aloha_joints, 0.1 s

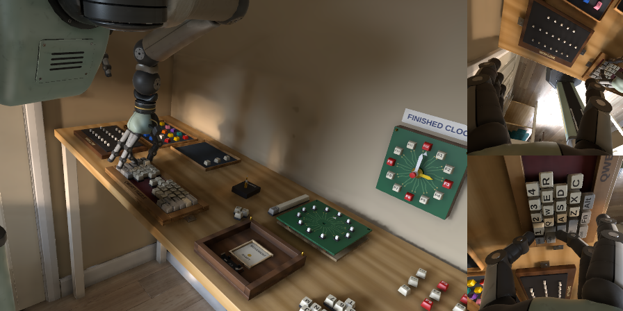R joints 93 -3 -122 94 -56 3 25, 426 53 864, -3 2 -100, -95 32 4, 32, tips 0 -26 145, 23 82 143, 0 24 147, -23 88 141. L joints -37 137 27 117 -55 24 -120, 477 321 1082, 0 0 -100, 0 -100 0, 126, tips 0 76 145, 23 -74 147, 0 -74 147, -23 -74 147. Torso joints 809. Base. Camera -318 -627 1317, 82 41 -39, 49 -86 12
[-0.638, 2.399, 0.474, 2.039, -0.968, 0.412, -2.086, 1.00, 0.000, 0.076, 0.145, 0.023, -0.074, 0.147, 0.000, -0.074, 0.147, -0.023, -0.074, 0.147, 1.627, -0.044, -2.137, 1.633, -0.976, 0.048, 0.429, 0.25, 0.000, -0.026, 0.145, 0.023, 0.082, 0.143, 0.000, 0.024, 0.147, -0.023, 0.088, 0.141, 0.809, 0.000, 0.000, 0.000]

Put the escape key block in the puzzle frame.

[-0.638, 2.399, 0.474, 2.039, -0.968, 0.411, -2.086, 1.00, 0.000, 0.076, 0.145, 0.023, -0.074, 0.147, 0.000, -0.074, 0.147, -0.023, -0.074, 0.147, 1.631, -0.043, -2.134, 1.637, -0.979, 0.050, 0.431, 0.30, 0.000, -0.030, 0.145, 0.023, 0.082, 0.144, 0.000, 0.028, 0.147, -0.023, 0.089, 0.140, 0.809, 0.000, 0.000, 0.000]
